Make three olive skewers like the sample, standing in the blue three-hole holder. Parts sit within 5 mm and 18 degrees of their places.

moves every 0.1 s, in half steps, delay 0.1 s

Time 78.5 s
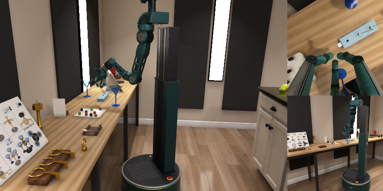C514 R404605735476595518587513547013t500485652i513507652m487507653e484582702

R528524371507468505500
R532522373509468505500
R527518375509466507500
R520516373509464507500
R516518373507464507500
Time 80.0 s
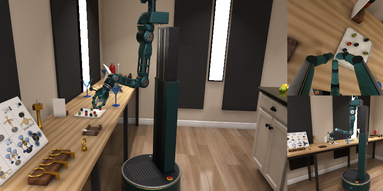C514 R415621633449585511513495599013t500485652i513507652m487507653e496584686

R510526370516470504500
R512526368516470504500
R512524370514470504500
R513524375514470504500
R512520385512472504500
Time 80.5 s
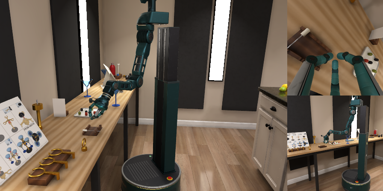C514 R417627598442581510487479597013t500485652i513507652m487507653e485579665

R512516399510474503500
R508512424508480501500
R503508452506488501500
R501504478504494501500
hold
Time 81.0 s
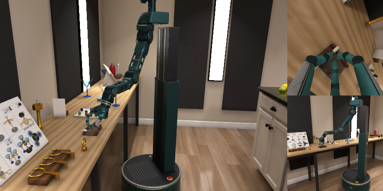C514 R420631575438578506470469590013t500485652i513507652m487507653e479568645

R500500500
hold
hold
R500510500498500498500
R500520502
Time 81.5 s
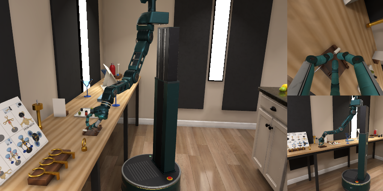C514 R420632574438578506469469590013t500485652i513507652m487507653e478567644

R500526502
R500528500
R500524500
R500518500
R500508500
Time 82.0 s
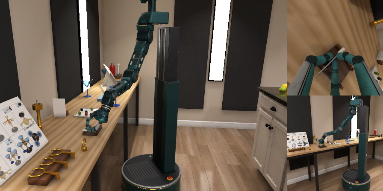C514 R420638574439579505468469590013t500485652i513507652m487507653e477565643

hold
hold
R500504502t500503500i501500500m502499500
Rt500505500m504498500
Rt500505500m504497500
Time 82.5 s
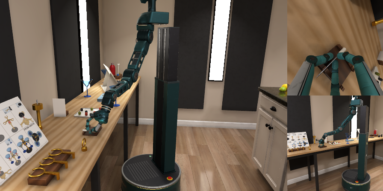C514 R420639574439579505468470590013t500486652i513508652m488507652e477565642

Rt500505500m505497500
Rt500505500m505497500
Rt500505500m505497500
Rt500502498i496498498m504498497
Rt500503497i494497497m505497495
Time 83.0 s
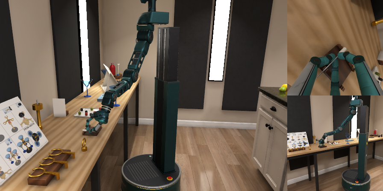C514 R420639574439579505468470590006t500492653i515508652m493504654e477565642

Ri493496497m505497495
R502496500i494497498
R506490501
R504484501
R498480500i497498499m504498498
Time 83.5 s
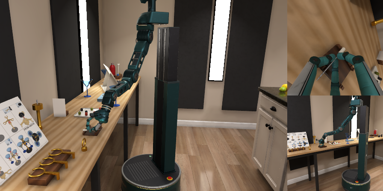C514 R420637574439579505468470590004t500492652i512507652m493504652e478566643

R492478501t500502499i499499500
R488478500m502499499
R488480500i499499499
R488482500m501499500
Ri498499499m500499500
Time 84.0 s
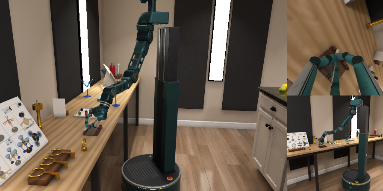C514 R418632574439579505468470590000t500494651i511507651m495503651e477566644

R498496500i499499499m500499500
Rm500499500
Ri499499499m500499500
R500498500m500499500
R498488500499500494500i499499500m500499500
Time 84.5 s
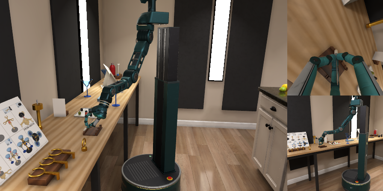C514 R417631574439579505468470590000t500494651i511506651m495503651e477566644

R498476502498500486500i499499500m500499500
R499458506496504483500i499499500m500498500
R500450518492508483500i499498499m500498499
R496458546492514483500i499498499m501498499
R492470576494520485500t500502500i499498499m501498500
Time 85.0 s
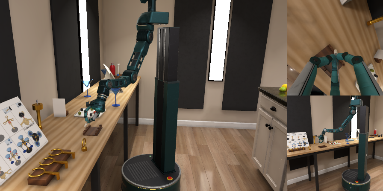C514 R417622579451587504470479593000t500494651i511506651m495503651e475569649

R492480600493526491500i498498499m501498500
R490486616491530495500t500502499i498497499m501497499
R491488626490532499500t500503498i497497498m502497498
R490486628490534501500i497497498m502497498
R490486628490536503500t500503499i497497498m501497499
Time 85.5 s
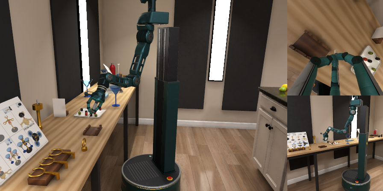C514 R416618605457590507491488599000t500495651i511506651m496502651e480578665

R490488628489536505500i497497498m501497499
R490490628489536507500i497497498m501497499
R490490628487536506500i497497498m501497499
R491488626487536504500i497497498m501497499
R491490626489536505500i497496498m501497499
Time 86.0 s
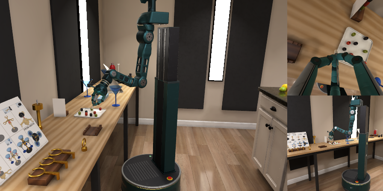C514 R414614639456589510523500597000t500495651i511506651m496503651e493584685

R489490624491536505500i497496498m502497499
R489492626491536505500i497496498m502497499
R491492624491536505500i497496498m501497499
R491494626491536505500i497496499m501497499
R489494626493538505500i497496499m501497499
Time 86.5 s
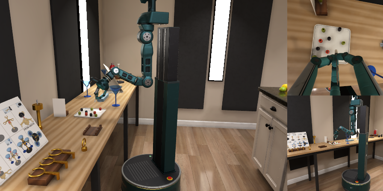C514 R412612672457589515553511584000t500495651i511506651m496502652e506584692

R489496626493540507500i497496498m501497499
R489498624493540505500i497496498m501497499
R489498624491540505500i497496498m501497499
R483498625489540505500i497496498m501497499
R479498622487540504500i497496498m501497499
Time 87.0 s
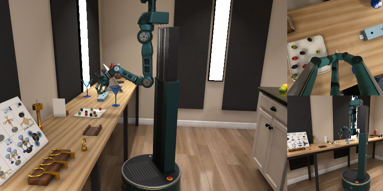C514 R410611705460589522578521559000t500495651i511506652m496503652e508584690

R475496626487538506500i497496498m501497499
R477494626487536508500i497496498m501497499
R492498630491534509500i497496498m501497499
R507504628493530509500i497496498m501497499
R508512616493524509500i497496498m501497499
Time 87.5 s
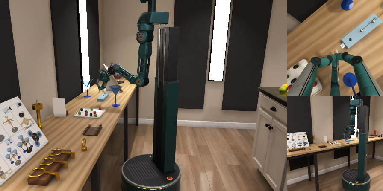C514 R406610739462589524591531528000t500495651i511506652m496503652e497584694

R503522595495520509500t500502499i498497498m501497499
R499540564497514508500i497496498m501497499
R497556534499508504500i498497498m501497499
R498554512i497496498m501497498
R500542502t500501499i498497498m500498499
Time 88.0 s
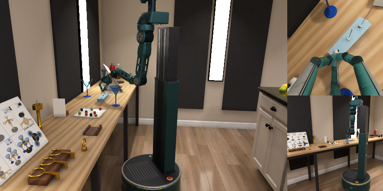C514 R406620758459588526591538515000t500495651i511506651m496503652e493584699

R500522498i498497498m500498499
R500508498i498497499m500498500
Ri498497499m500498499
Ri498497499m500498499
Ri498497499m501498499
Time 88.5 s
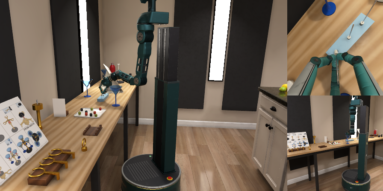C514 R406624758459588526591538515000t500495651i511506651m495503651e493584699

Ri498497499m501498500
Ri498497499m501498500
Ri498497499m501498500
Ri498497499m501498499
R500506498502502498500i498497499m501498499
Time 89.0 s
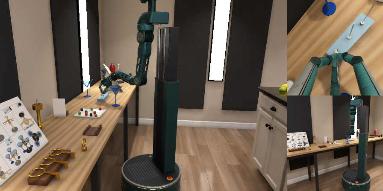C514 R406624758459588526591538515000t500495651i511506652m495503652e493584699

R500512498506504497500t500501500i498497498m501498499
R500516498i498497498m500498499
R500514498502502500500i498497498m500498499
R502510500t500502499i499497499m500498499
R502508498i499498499m500498499
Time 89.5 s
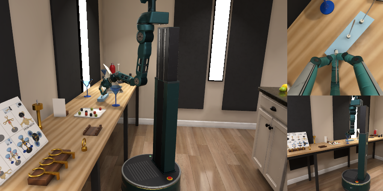C514 R407627757461587530592536514000t500494652i511506651m495503652e494584698

R500506500499500496500i499498499m501497499
R498504502495500491500i498497498m501498499
R491500507486500482500i498497498m501498499
R485498508478500471500i498497499m500498500
R480496513477500464500i498497499m500498499
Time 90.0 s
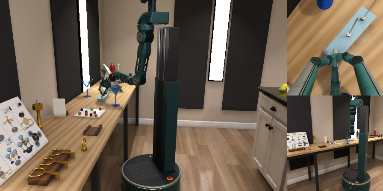C514 R406628758469592524595529512000t500495651i511506651m495503651e491583701

R482500514477500464500i498497499m500498499
R482502514478500467500i498497498m501497499
R484504512480500471500i498497499m501498500
R487508508485500478500i498497499m501498500
R491508505490500486500i498497499m501498499
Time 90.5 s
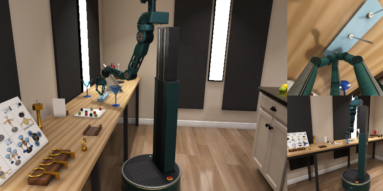C514 R402629761498600504600502509000t500495651i511506651m495503652e473575716

R496504501495500493500i498497498m501498499
Ri498497498m500498499
R500500500i498497498m500498499
Ri498497499m500498499
Ri499498499m500498499
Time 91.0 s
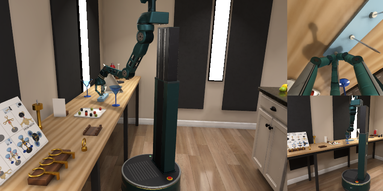C514 R401630761502600501600498509000t500495651i511506651m495503651e468572719

Rt500501500i500499500m500499500
Rt500499500i501500500m499500500
Rt500498500i501501500m499501500
Rt500497500i502501500m498501500
Rt500497500i502501500m497502500
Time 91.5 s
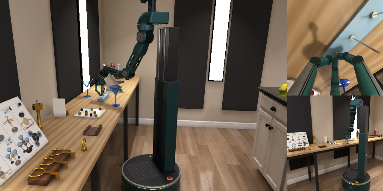C514 R401630761502600501600498509002t500493651i512507652m494503651e468572719

Rt500494500i503502500m494503500
Rm495503501
Rt500495501i501500501m496503501
Ri499499501
R500498500t500495501i501501501m495503501
R500484498504500501500t500493500i504502500m493504500
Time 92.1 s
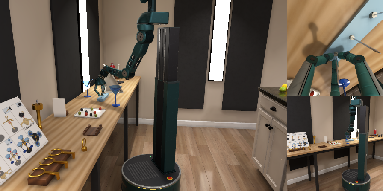C514 R401630761502600501600498509014t500486652i514508652m488507652e468572719

R500466498508500501500
R500436498514500502500
R500410498520500503500
R501402492522500503500
R500410482520498503500t500499500i501501500
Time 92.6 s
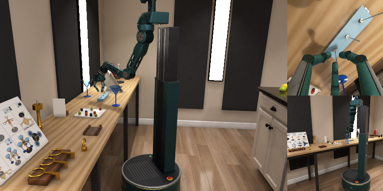C514 R401618761501599510600498509026t500479652i518511652m482511652e469574716

R500440460515490506500
R499478435509482509500
R499510407504476513500
R498526387500470514500
R499536379500466516500
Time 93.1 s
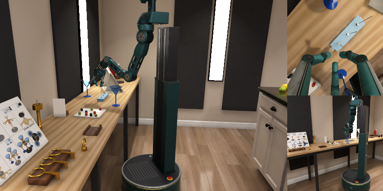C514 R401606748491597522598504520027t500478652i519511652m481511652e474578708

R497540378500466516500
R497544378498466516500m499500500
R496544380498466516500
R496548380498466516500
R498548383496468514500
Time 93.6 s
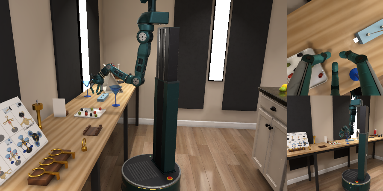C514 R399616716472594516586517548028t500478652i519511652m481511652e490584695

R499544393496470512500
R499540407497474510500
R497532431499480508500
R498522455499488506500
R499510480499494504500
